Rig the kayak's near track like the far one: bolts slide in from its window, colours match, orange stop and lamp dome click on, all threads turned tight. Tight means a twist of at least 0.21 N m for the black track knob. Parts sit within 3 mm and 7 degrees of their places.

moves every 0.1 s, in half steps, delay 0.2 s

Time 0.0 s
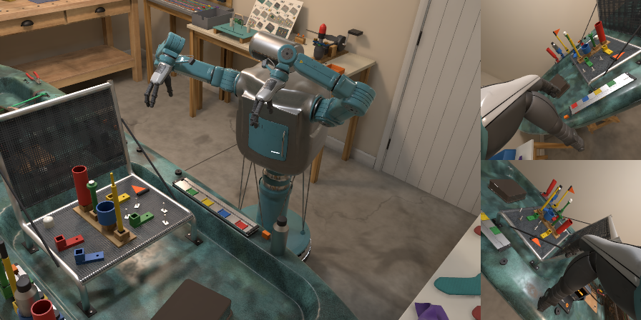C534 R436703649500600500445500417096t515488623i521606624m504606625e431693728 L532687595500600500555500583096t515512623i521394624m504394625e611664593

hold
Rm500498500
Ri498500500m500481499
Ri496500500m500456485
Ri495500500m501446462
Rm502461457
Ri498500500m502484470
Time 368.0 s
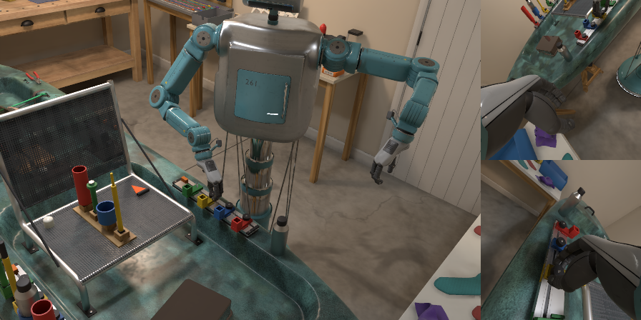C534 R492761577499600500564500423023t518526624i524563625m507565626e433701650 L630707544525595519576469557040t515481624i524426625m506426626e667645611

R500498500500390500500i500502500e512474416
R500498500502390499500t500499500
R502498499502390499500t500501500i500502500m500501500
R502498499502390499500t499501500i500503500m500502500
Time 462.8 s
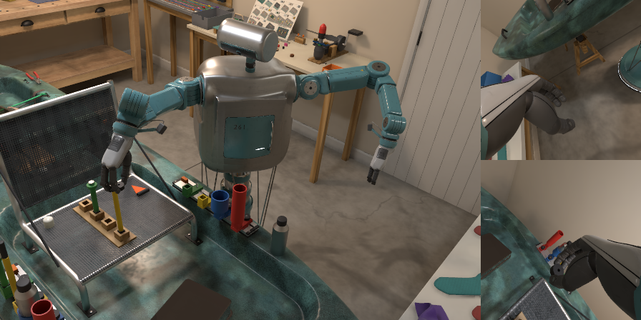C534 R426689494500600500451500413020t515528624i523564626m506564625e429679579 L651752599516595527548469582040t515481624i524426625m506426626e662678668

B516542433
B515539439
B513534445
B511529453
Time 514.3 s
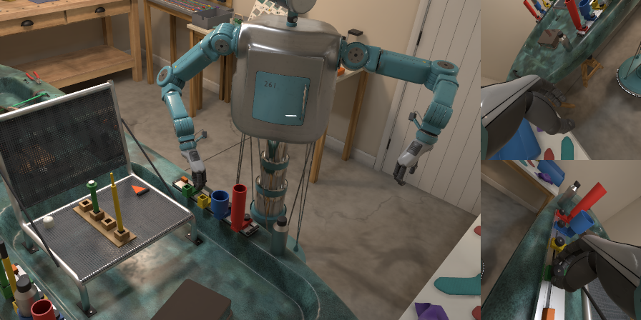C534 R477761592500600500544500410018t511529624i525560625m506564625e443695678 L649707545524595519575469559040t515481624i524426625m506426626e685648613

R498500499500464500500t498499500i500501500m501502500e473480471
R498500499500436500500t499499500m500502500
R498500499500424500500t500498500i500502500m500503500
R499500502500422500500t501496500i500506500m500504500e491494444
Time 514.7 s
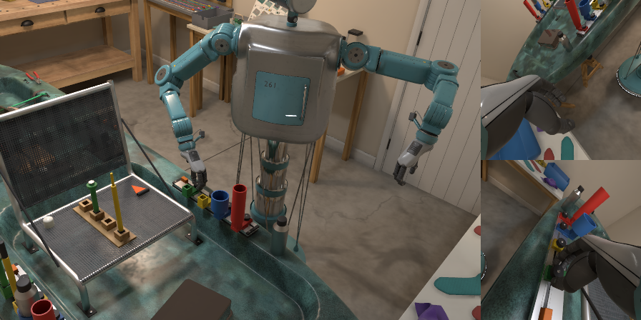C534 R477761592500600500560500420023t510526624i525562625m507565625e438691673 L649707545524595519575469559040t515481624i524426625m506426626e685648613

R501500503502420501500t503497500i499507500
R502500501501426498500t504500500i499506500
R501500498501454498500i499502500
R500500500t502501500
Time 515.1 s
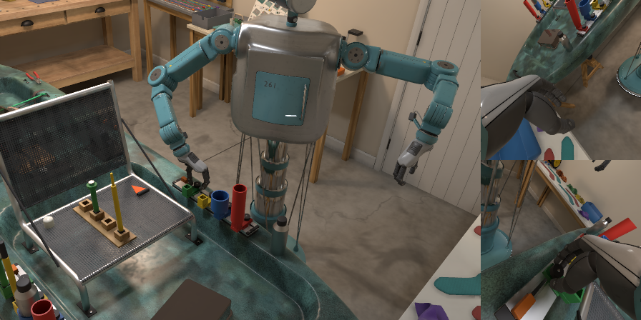C534 R477761592500600500594500466031t512523624i524569625m507569625e437691661 L649707545525595519575469559040t515481624i524426625m506426626e685648613

R499500502500498500500i500499500
Rt501503500i500498500m500497500
R500500500t501505500i500495500m500495500
Rm500495500
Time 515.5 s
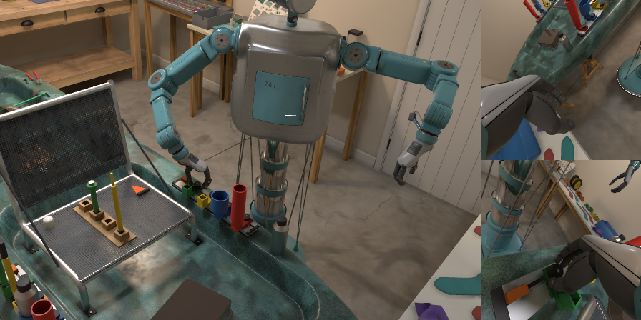C534 R477761592501600500598499479031t514524624i524570625m507569625e438692659 L649707545524595519575469559040t515481624i524426625m506426626e685648613

Rt501499500i500495500m500495500
Ri500495500m500499500
Ri500495500
Rt500501500i500499500m500498499
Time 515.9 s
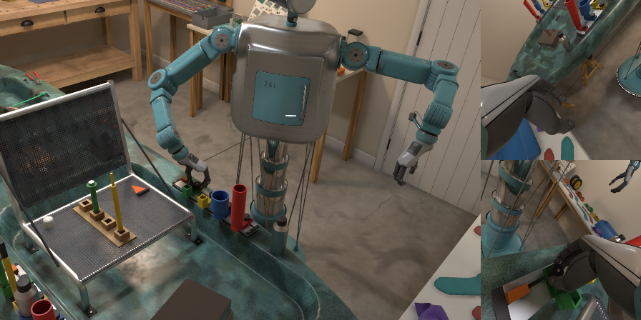C534 R477761592501600500598499479024t515525624i524563626m507565626e438692659 L649707545524595519575469559040t515481624i524426625m506426626e685648613

Rt501511498i499496498m499494498
Rt502519495i498492497m499490496
Rt502519495i498491497
R500500500500504500500t501517495
R500500500500524500500i499491497m500491497
R500500500500548500500t501517495
R500500500500560500500
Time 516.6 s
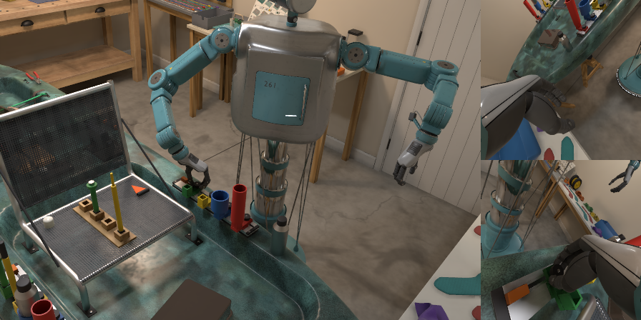C534 R477761592501600500597499478020t515527624i523562625m506563625e437692659 L649707545524595519575469559040t515481624i524426625m506426626e685648613

R498498499500560500500t505519494i498491497m499489495
R499500497500560500500t507522494i498490497m499487495
R498500496499562502500t510524492i498490496m499485493
R498498496499562502500t512524492
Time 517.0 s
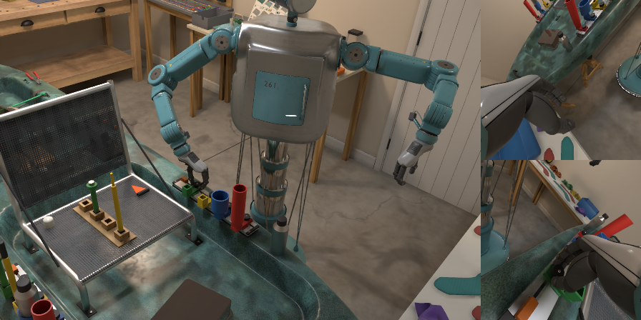C534 R477761592501600501579500438019t509528623i524560625m506564626e436690669 L649707545524595519575469559040t515481624i524426625m506426626e685648613

R498498496500558500500t513524492
R497498498500540500500t514524492i497491497
hold
Rt515524492
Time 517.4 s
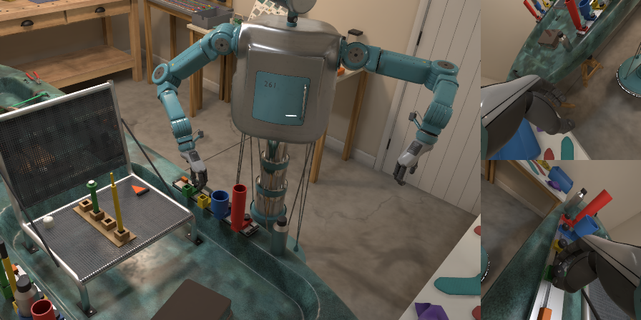C534 R477761592501600500547500412018t508529623i525559624m507564626e441694677 L649707545524595519575469559040t515481624i524426625m506426626e685648613

hold
Rt512519495i498492497m499488495
R497500498500498500500t504506499i499497499m500496499
R497500498500490500500t500499500i500501500m500501500
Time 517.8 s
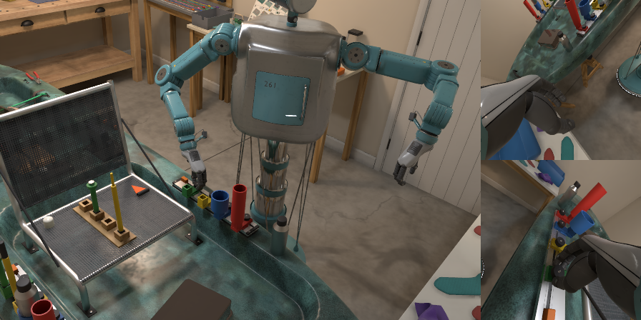C534 R477761592501600500544500410018t508529623i524560625m507564626e441694678 L649707545524595519575469559040t515481624i524426625m506426626e685648613

R497500498500464500500t500499500i500502500m500501500e475480472
R497500498502436501500t501499500i500502500m500502500
R497500501502424501500t500498500i500502500m500502500
R497500501500422500500t501496500i500505500m500505500
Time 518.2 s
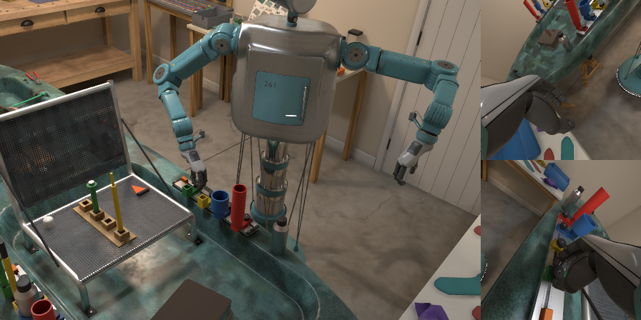C534 R477761592500600500560500420022t508526624i525562625m507565626e436690671 L649707545524595519575469559040t515481624i524426625m506426626e685648613

R499500502500420500500t504497500i499506500m500503499
R502500501501426498500t505499500i499506500
R503500499501454498500t505501501i499503501
hold
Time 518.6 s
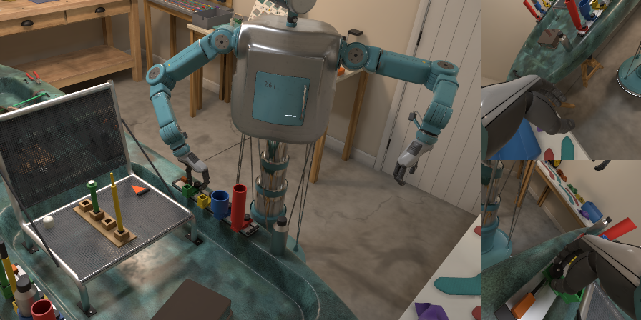C534 R477761592500600500594500466031t510523624i524568625m507569625e436690660 L649707545525595519575469559040t515481624i524426625m506426626e685648613

R499498502500498500500t502501500i500499500
Rt502503500i500496500m500498500
R500500500t501505500i500494500m500496500
Ri500494500m500496500
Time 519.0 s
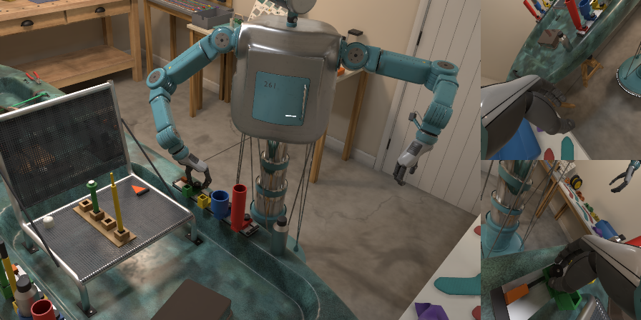C534 R477761592500600500598500479031t514524624i523570626m507569625e436690658 L649707545525595519575469559040t515481624i524426625m506426626e685648613

Rt500499500i500494500m500495500
Rt500499500i500494500m500495501
Ri500499499m500495500
Rt501510498i499496498m500498498
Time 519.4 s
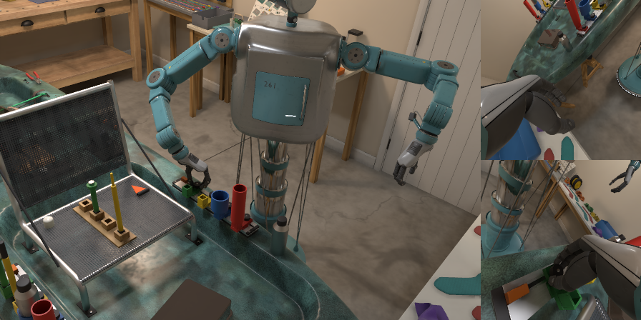C534 R477761592500600500598500479023t515525625i524563626m507564625e436690658 L649707545524595519575469559040t515481624i524426625m506426626e685648613

Rt502525492i498489496m499493495
Rt503530489i498486495m499489494
Rt503527490
R501500498500504500500t503526491i498485495
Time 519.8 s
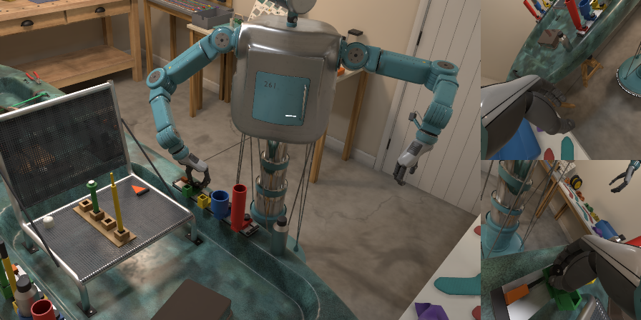C534 R477761592500600500598500479019t515528624i524562625m506563624e436690658 L649707545525595519575469559040t515481624i524426625m506426626e685648613

R501500498500522500500
R500500500500542500500t503528490m499488495
R500500500500550500500t505532487i496484494m499486494
R499500497500550500500t507535485i496483493m499484493
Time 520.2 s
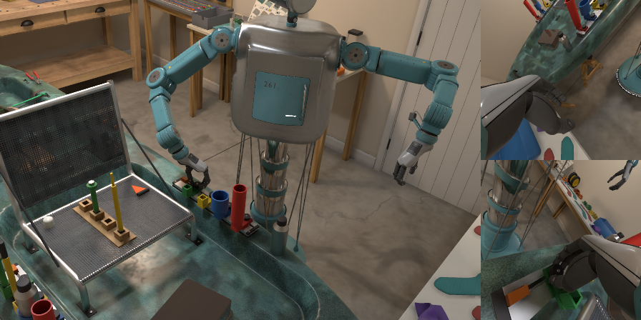C534 R477761592500600500595500468019t513528624i525561625m506563624e435689661 L649707545524595519575469559040t515481624i524426625m506426626e685648613

R499500497500548500500t510536484i496482493m499482492e500498535
R498500496499548502500t513536484i496483493
R496500495499544502500t516536484m499482491
R496498495498538499500
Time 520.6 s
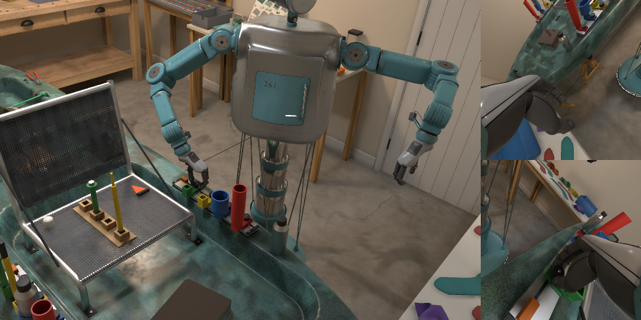C534 R477761592501600501578500437017t506529623i525559625m505564625e435688669 L649707545524595519575469559040t515481624i524426625m506426626e685648613

R498498499500524500500
Rt519535484i496481492m501484492
hold
hold
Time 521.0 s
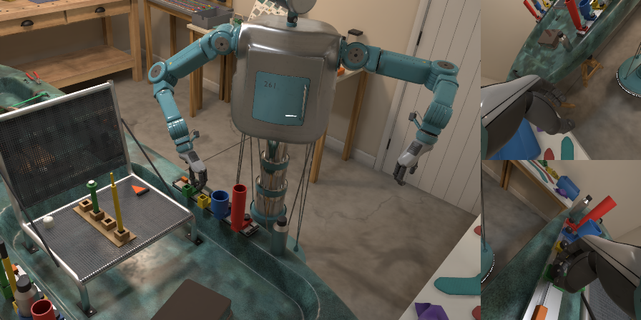C534 R477761592501600500563500422016t505530623i524560625m504562624e436689672 L649707545524595519575469559040t515481624i524426625m506426626e685648613

R498498499499498502500t509520494i498490496m500491496
R498500499500488500500t498501500i500499500m499499500
R498500499500460500500t497500500i500501500m499500500
R498502499499430502500t498499499i500501500m499501500
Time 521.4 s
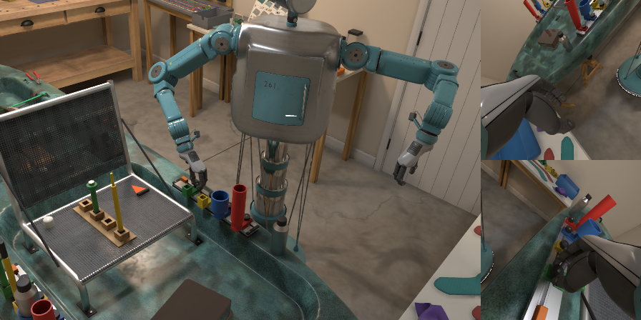C534 R477761592500600500563500422018t508529623i524561625m506563625e436689672 L649707545524595519575469559040t515481624i524426625m506426626e685648613

R500502500500414500500t499499499i500502500m500502500
R502500501501416498500t500498500i499501500m500503500
R501498503501446498500t504496500i499506499m501505500
R502498501500480500500t506497501i499506499
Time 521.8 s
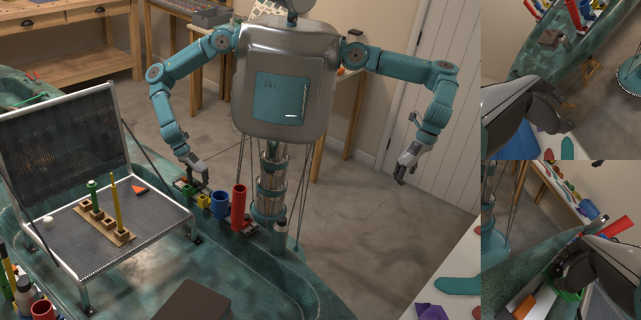C534 R477761591500600500593500463023t506527623i524565626m505565625e435689660 L649707545525595519575469559040t515481624i524426625m506426626e685648613

R502500501500496500500t507498501i500504500m501502500
Rt505500501
hold
Rm501501500
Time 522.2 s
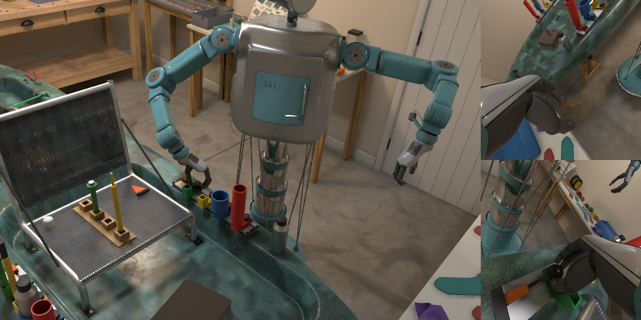C534 R477761592501600500598499479031t512524624i524570625m506569625e436689658 L649707545524595519575469559040t515481624i524426625m506426626e685648613

Rt501500500
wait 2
R498500499t501505500i500495500m500496500
R498500499500502500500
R498500499500512500500i500494500m500496500
R500500500500522500500t500499500i500494500m500496500
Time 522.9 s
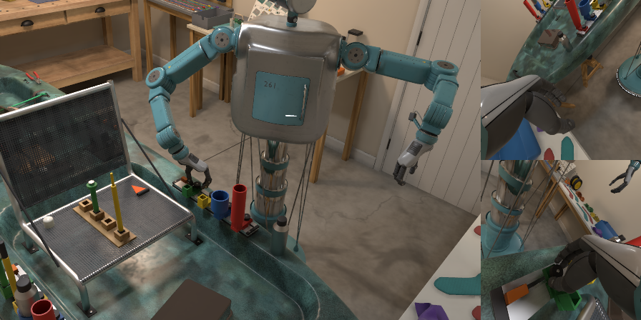C534 R477761592501600500598499479029t515525624i524569626m507569625e436689658 L649707545524595519575469559040t515481624i524426625m506426626e685648613

R502500501500522500500i500499500m500496501
R500500500500516500500m500496500
R497502501500514500500
R499502502500514500500t502515496i499490497m499494497
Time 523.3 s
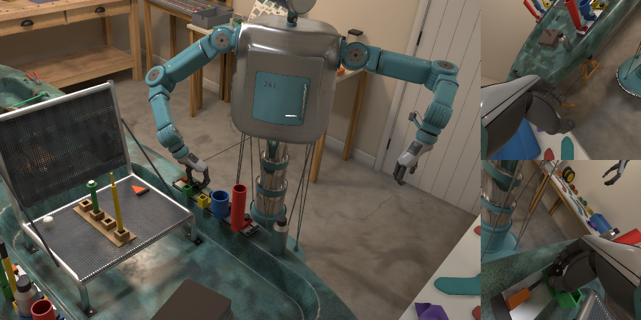C534 R477761591501600500595499467024t515525625i524564626m507564625e435688660 L649707545524595519575469559040t515481624i524426625m506426626e685648613

R500500500500514500500t503528491i498484495m499488494
R500500500500514500500t504532488i497483494m499486493
R498500499500516500500t505529490i497485495m499487494
R498500499500516500500t506532488i497483494m499485493
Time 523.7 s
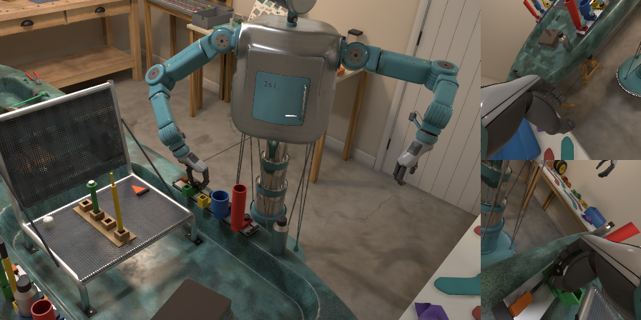C534 R477761591501600500590499457020t513527624i525562625m506562625e434688663 L649707545524595519575469559040t515481624i524426625m506426626e685648613

R500500500500514500500t507535485i497481492m499484492
R500500500500514500500t508536484i496480492m499483492
R500500500500514500500
R500500500500514500500m500484492
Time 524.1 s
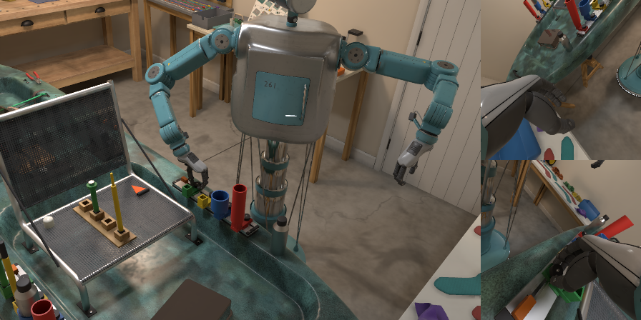C534 R477761591501600500585500447018t512529624i526561625m505561624e434687665 L649707545524595519575469559040t515481624i524426625m506426626e685648613

R500498500500516500500
R500498500500516500500
R500500500500516500500
R500500500500516500500t512535484i495480492
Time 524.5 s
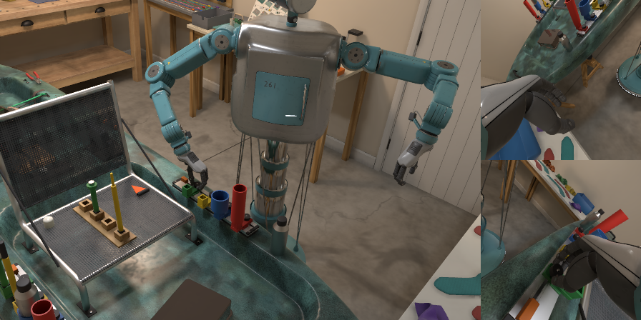C534 R477761591501600500579499439017t510529623i525561625m505561624e434687666 L649707545524595519575469559040t515481624i524426625m506426626e685648613

R500500500500514500500
R498500499500514500500t514535484
R498498499499516502500
R498500496501516503500
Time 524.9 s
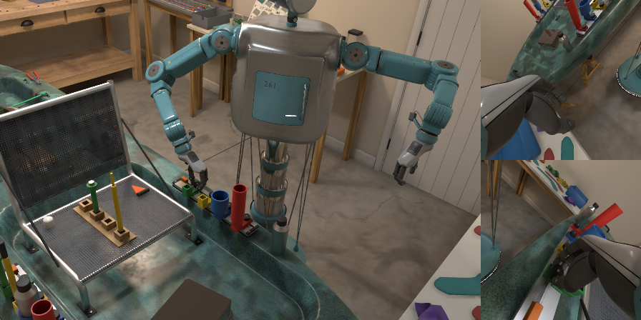C534 R477761592501600500573499431017t509529623i524561625m505562625e434687668 L649707545524595519575469559040t515481624i524426625m506426626e685648613

R498500496500516500500
R497500498500514500500t515536484
R497500498500510500500
hold
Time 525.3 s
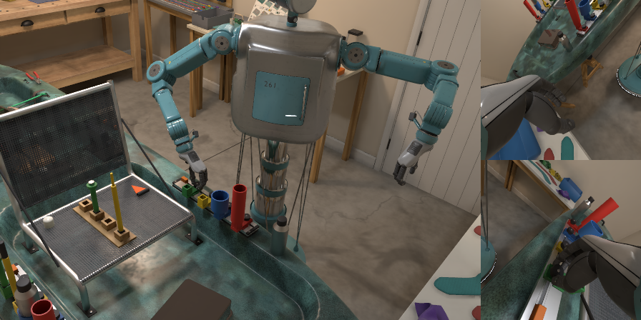C534 R477761592501600500565500424017t509529623i524560625m505562625e434687670 L649707545524595519575469559040t515481624i524426625m506426626e685648613

hold
Rt513528490i497485494m500486494
Rt505510498i499495498m500495498
Rt500499500i500501500m500501500
Rt500499500i499502500m500501500
Rt500499500i499502500m500501500
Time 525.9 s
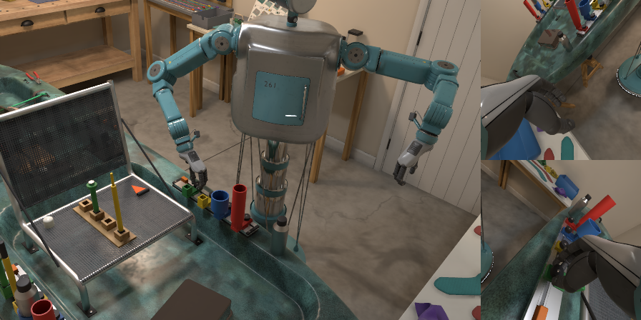C534 R477761592501600500562500422019t509528624i525561625m505563625e435687671 L649707545524595519575469559040t515481624i524426625m506426626e685648613

R498500499t500498500i499501500m500502500
Rt501495500i500505500m500505500
Rt504491500i500511499m500510500
Rt505494500i499511499m501508500
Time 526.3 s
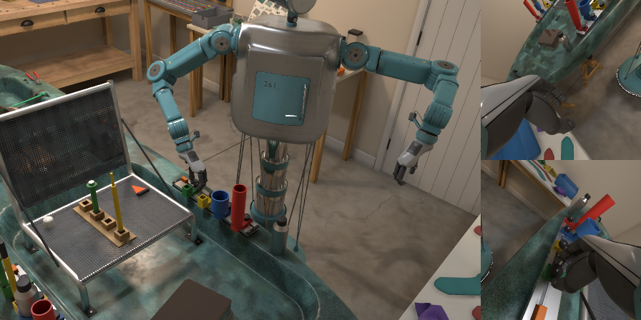C534 R476761591501600500561500421026t509525624i524566626m505567625e435688671 L649707545524595519575469559040t515481624i524426625m506426626e685648613

Ri499506500
R502498501i500501500
R502486501t501500500
R500468500500502500500t501497501i500502500m500503500
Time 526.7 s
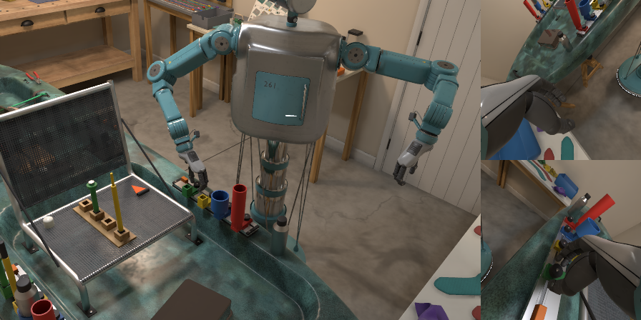C534 R476761591501600500561500421041t514519624i524575625m506574625e435688671 L649707545524595519575469559040t515481624i524426625m506426626e685648613

R495448497500508500500t501495500i500504500m500505500
R488432493500516500500t501496500
R473426487502526501500
R456426477503534499500
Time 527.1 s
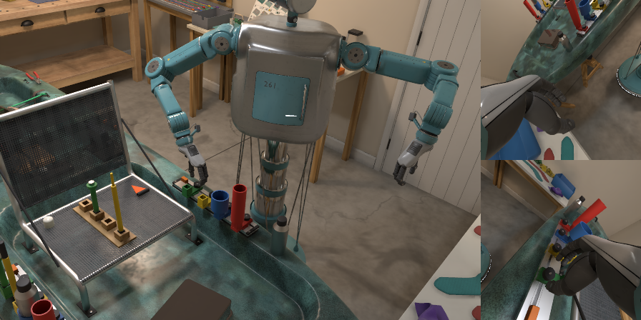C534 R475750591501600500556500417048t515515624i524578625m506579625e432683672 L649707545524595519575469559040t515481624i524426625m506426626e685648613

R438434467501536498500e485472503
R426444459499536497500
R419454455500534500500
R416458453500534500500
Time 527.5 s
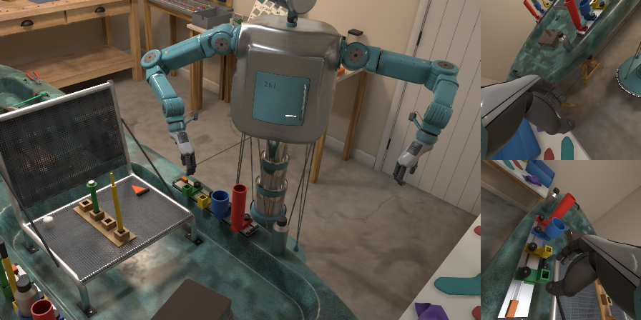C534 R463736584502600500533500406050t515514624i524579625m506579625e428676673 L649707545524595519575469559040t515481624i524426625m506426626e685648613

R413464451500532500500
R411470450501532498500
R411474450500532500500
R411476450498532499500
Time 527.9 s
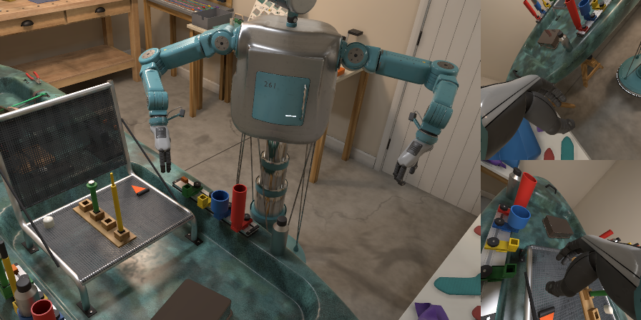C534 R445728574503600501510500400050t515514624i524579625m506579625e427675668 L649707545524595519575469559040t515481624i524426625m506426626e685648613

R411478450500532500500
R411480450500532500500
R410484448499532502500
R409486449499534502500
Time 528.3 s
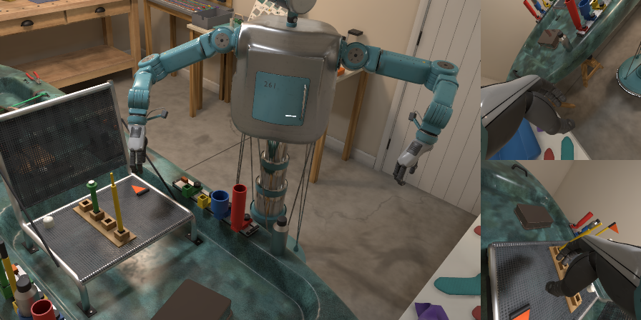C534 R428724564504600500488500401050t515514624i524579625m506579625e428677662 L649707545525595519575469559040t515481624i524426625m506426626e685648613

R411488450500534500500
R416490453500536500500
R422494455499536502500
R431498460499536502500
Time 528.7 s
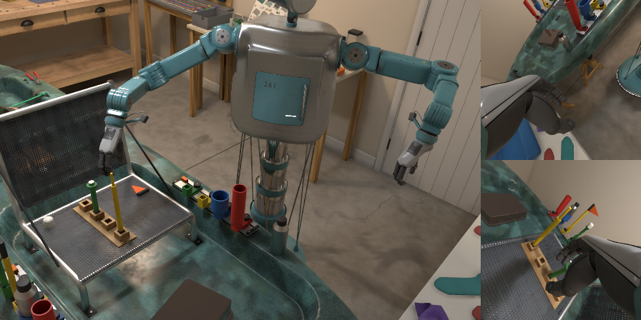C534 R408721554505600499464501407050t515514624i524579625m506579625e430679649 L649707545525595519575469559040t515481624i524426625m506426626e685648613

R448504470499534502500
R464508479499530502500
R479510488498522503500
R490508494499516502500
